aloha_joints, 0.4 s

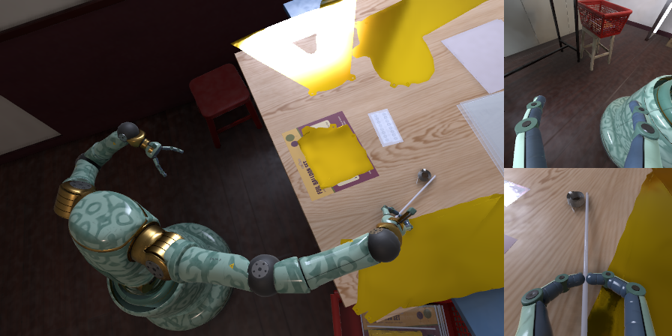R joints -14 110 26 36 -50 55 -122, 475 -643 768, 69 -21 -69, -29 -96 0, 1, tips 0 -8 84, 0 3 84. L joints 48 47 -24 133 -81 73 -124, 360 48 650, -5 -84 -54, -100 6 0, 83, tips 0 50 96, 0 -49 97. Torso joints 23. Camera 204 -482 1521, 27 29 -92, 47 -87 -13
[0.843, 0.824, -0.412, 2.318, -1.406, 1.282, -2.161, 1.00, 0.000, 0.050, 0.096, 0.000, -0.049, 0.097, -0.236, 1.913, 0.451, 0.633, -0.866, 0.965, -2.123, 0.01, 0.000, -0.008, 0.084, 0.000, 0.003, 0.084, 0.023]

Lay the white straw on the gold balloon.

[0.843, 0.823, -0.413, 2.318, -1.406, 1.282, -2.161, 1.00, 0.000, 0.050, 0.096, 0.000, -0.049, 0.097, -0.274, 1.917, 0.505, 0.616, -0.800, 1.027, -2.247, 0.00, 0.000, -0.006, 0.083, 0.000, 0.000, 0.082, 0.023]
